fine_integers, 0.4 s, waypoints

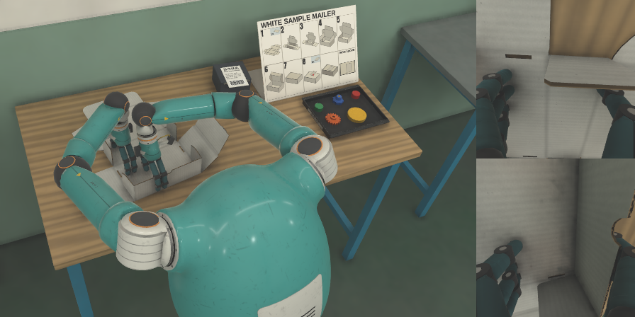R 442 23 830, -20 1 -98, -98 0 20, 90, tips 0 -53 145, 12 54 147, -12 54 147. L 572 71 819, -1 0 -100, 100 0 -1, 112, tips 0 64 146, 12 -65 147, -12 -64 147. Base. Camera -516 472 2123, 52 -42 -75, -54 -83 10
44218,2335,82967,21146,-21189,-2237,9011,0,-5343,14504,1152,5380,14691,-1151,5376,14678,57174,7089,81915,-22116,-22210,42,11168,0,6428,14618,1151,-6461,14726,-1152,-6439,14683,0,0,0

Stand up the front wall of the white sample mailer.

44281,2288,82223,21081,-21088,-2322,9466,0,-5834,14506,1151,5265,14688,-1151,5273,14678,58291,7111,84545,-22070,-22210,131,11413,0,6626,14601,1152,-6562,14632,-1151,-6548,14680,22,13,2
